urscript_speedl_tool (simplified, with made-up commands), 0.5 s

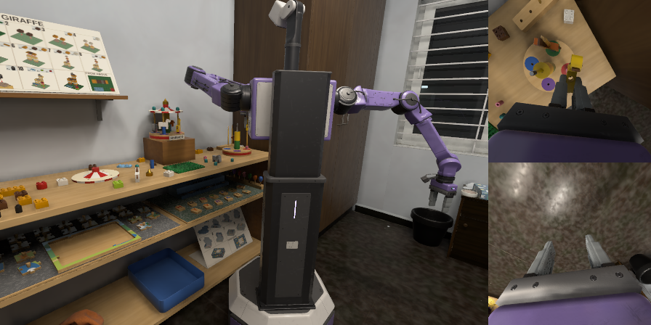R 925 468 1101, 0 100 0, -13 0 99, 60. L 24 159 1565, -2 96 29, 100 0 5, 15. Base. Camera 1120, 1 24 97, 100 -3 0

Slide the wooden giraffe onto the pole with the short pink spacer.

right: speedl(in_tool([0.000, 0.000, 0.000, 0.00, 0.00, 0.00]), a=5)
right: rq_move(92)
left: speedl(in_tool([-0.005, 0.001, 0.017, 0.00, 0.00, 0.00]), a=5)
left: rq_move(255)
set_base([0.000, 0.000, 0.000])
